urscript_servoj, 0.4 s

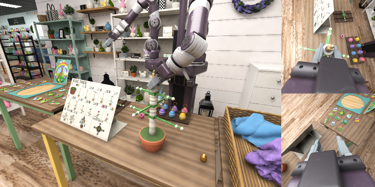R joints 49 -8 4 140 -85 -18 67, 354 -416 1225, 68 -31 -66, -41 -91 0, 56. L joints 25 56 -16 95 -136 -70 46, 506 239 1086, 7 -69 -72, -99 -10 1, 33. Torso joints 802. Base. Camera 934 618 1269, -63 -68 -36, -73 68 -1
servoj([0.8491, -0.1414, 0.0618, 2.4521, -1.4809, -0.3183, 1.1776]) # right
rq_move(103) # right
servoj([0.4419, 0.9792, -0.2863, 1.6619, -2.3740, -1.2203, 0.7984]) # left
rq_move(166) # left
set_torso([0.802])
set_base([0.000, 0.000, 0.0000])

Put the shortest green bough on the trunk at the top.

servoj([0.4416, 0.9825, -0.2851, 1.6592, -2.3740, -1.2203, 0.7975]) # left
rq_move(104) # left
set_base([0.000, 0.000, -0.0003])
